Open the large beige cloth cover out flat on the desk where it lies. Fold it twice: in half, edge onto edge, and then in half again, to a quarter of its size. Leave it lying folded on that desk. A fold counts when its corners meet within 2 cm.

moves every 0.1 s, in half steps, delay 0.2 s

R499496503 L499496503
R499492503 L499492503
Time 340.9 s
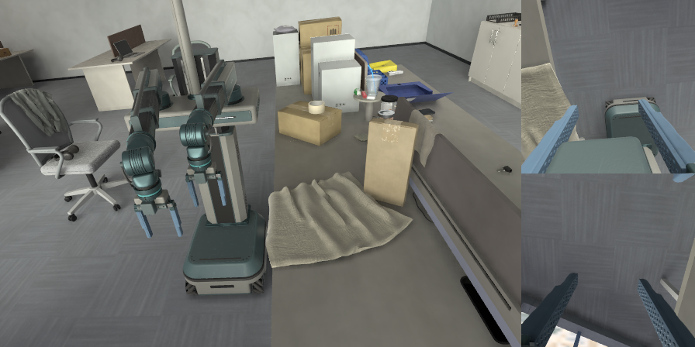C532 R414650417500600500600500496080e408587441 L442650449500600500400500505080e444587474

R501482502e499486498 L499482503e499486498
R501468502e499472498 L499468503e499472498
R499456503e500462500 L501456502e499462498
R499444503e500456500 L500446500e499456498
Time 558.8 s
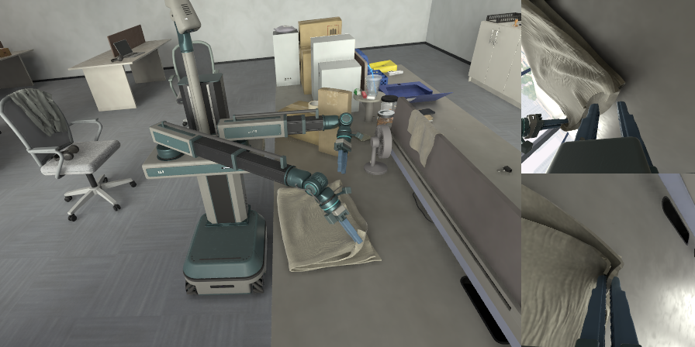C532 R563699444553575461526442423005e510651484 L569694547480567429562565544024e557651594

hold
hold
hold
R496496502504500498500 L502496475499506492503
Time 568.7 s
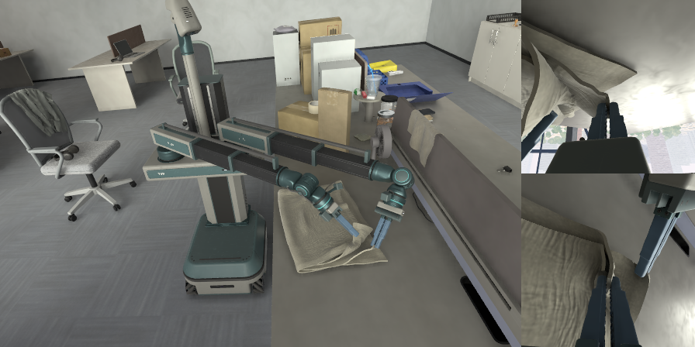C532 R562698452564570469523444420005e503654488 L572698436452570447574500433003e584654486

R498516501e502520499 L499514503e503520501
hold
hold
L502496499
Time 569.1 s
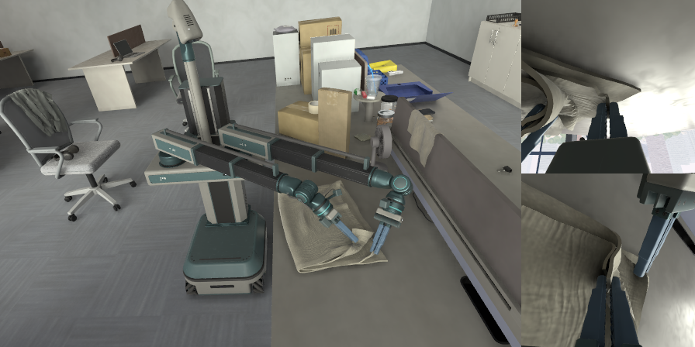C532 R562705452564570468522443421005e503661488 L572705437452570447574500433003e584661487

L505498498
L510498498
L512498497501500497500
L514500496
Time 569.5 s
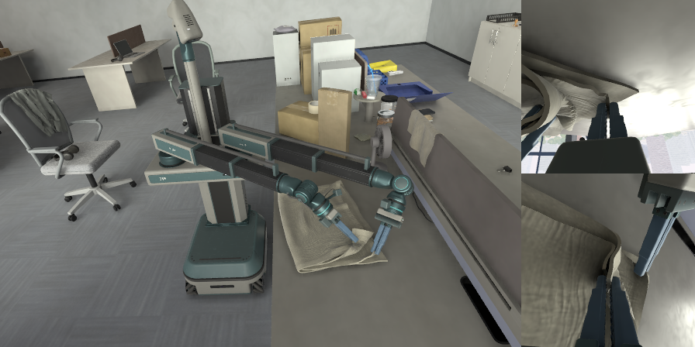C532 R562705452564570468522443421005e502661488 L573705436452570447574500433003e584661486

L513500494
L514500496501500497500
L514500496
L511498495
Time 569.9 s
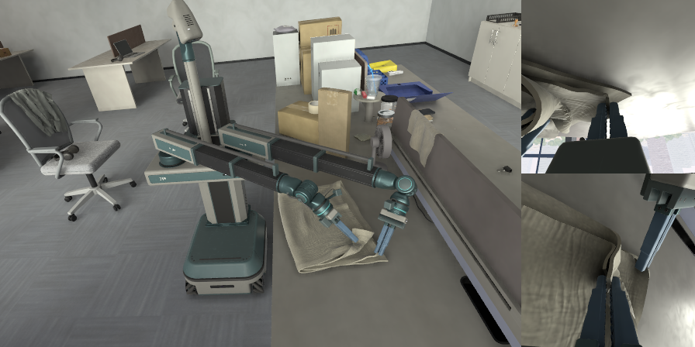C532 R562705452565570468522443421005e503661488 L576706435453571448574500433003e587661485

L509498496
L507498497499498498500
hold
hold
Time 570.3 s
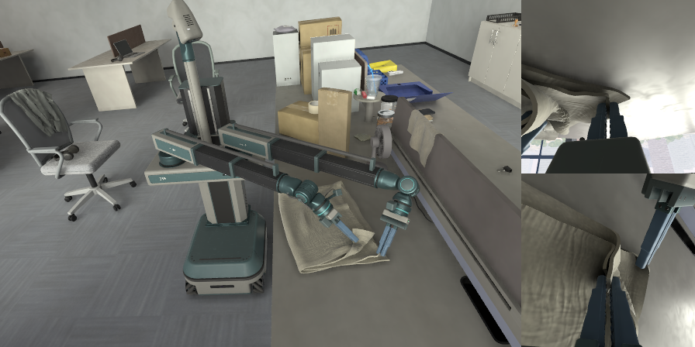C532 R562705452565569468522443421005e503661488 L578706435453572449574501432004e588661484

L506496499
L508496499
L511496500
L512498501
L512498501
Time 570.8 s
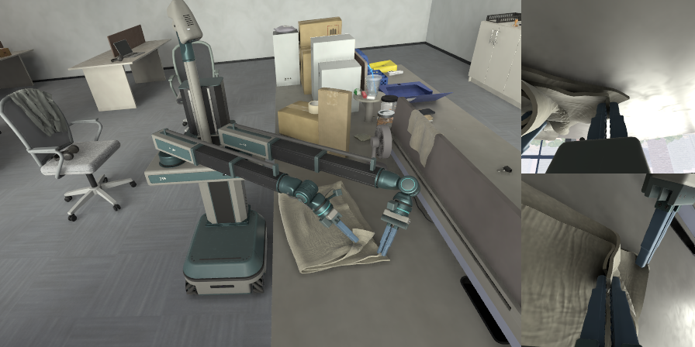C532 R562705452565569468522443421005e503661488 L578706435453572449574501433004e589661484

R496500502 L511496500
R494494501499500498500
R492484497497500493500
R489474496494500487500
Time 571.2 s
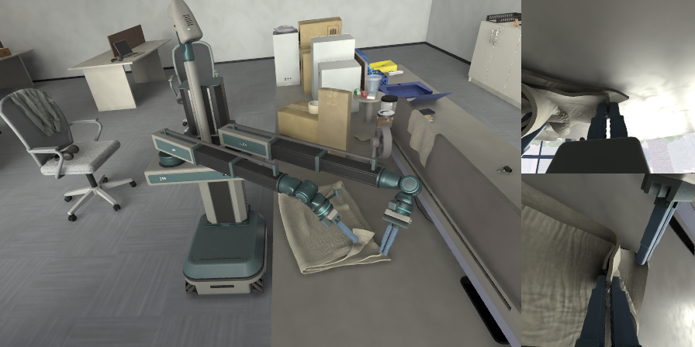C532 R562705452565569468522443421005e503661488 L580706436453572449574501433004e590661484

R489468494494500485500
R491470495493500488500
R495476498493502490500
R497484499
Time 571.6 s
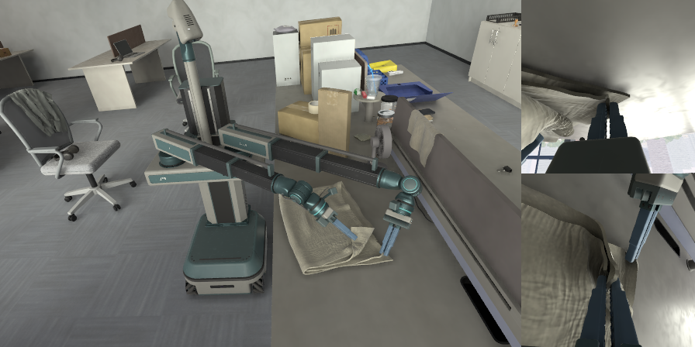C532 R560700450571562466517438423005e498661489 L580707435453572448574500433003e590661484

hold
hold
hold
L500498500501500497500
L501500497503500497513
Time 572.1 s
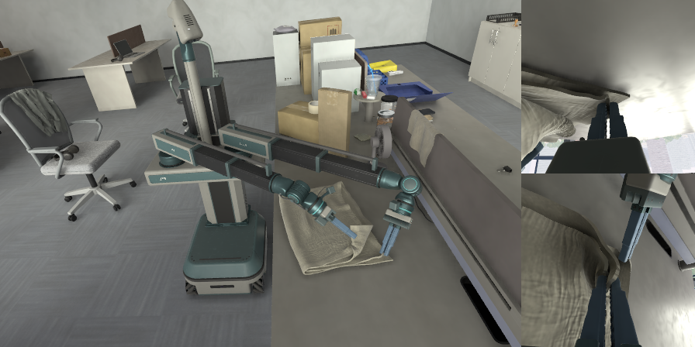C532 R560698450572559464514436424005e496661489 L580707435453572448574500433003e590661484

L502500495
L503498497502500499500
L503498497
hold
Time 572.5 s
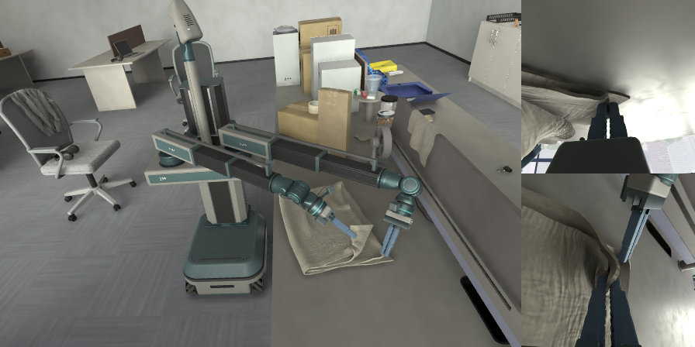C532 R560698450572559464514436424005e496661489 L581707435454573449574500433003e590661483

L496496502499500498500
hold
hold
L498494501
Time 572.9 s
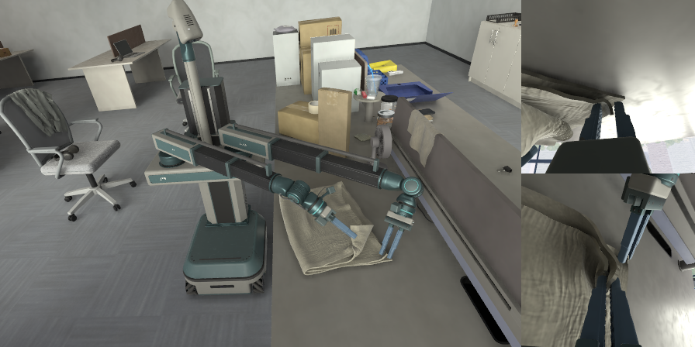C532 R560698450572559464514436424005e496661489 L581708434454573450574500433016e591661483

hold
L501496497502494499500
L506496493503488501500
L509496490503484501500
L514496487503480501497
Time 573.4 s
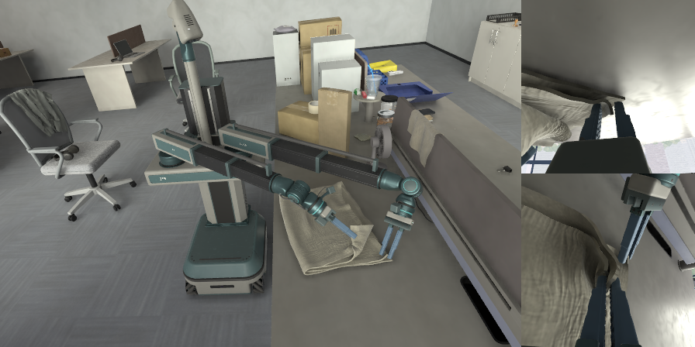C532 R560698450572559464514436424005e496661489 L581708434456574449576501435017e590661483

L515496485503478501509
L518496481503476501500
L519496479501478502500
L519494479500480500500
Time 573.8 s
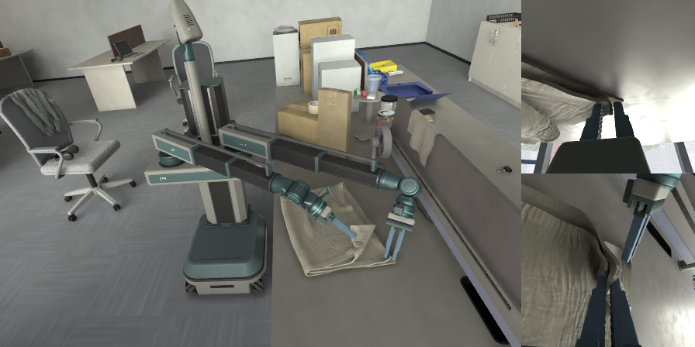C532 R560698450572559464514436424005e496661489 L584708431462574445585504447014e589661483

L516496482500482500500
L512494488500486500506
L509488492496490500500
L507480495489492500509
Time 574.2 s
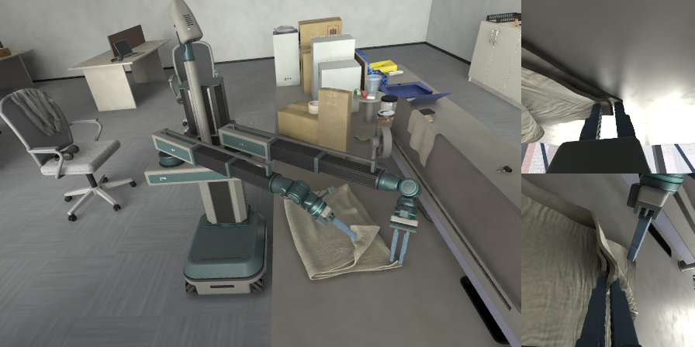C532 R560698450572559464514436424005e496661489 L588708427469574441591505459022e589661481

L505472498486492502500
L506468499484490503504
L504470500486492504500
L503476501490496502500
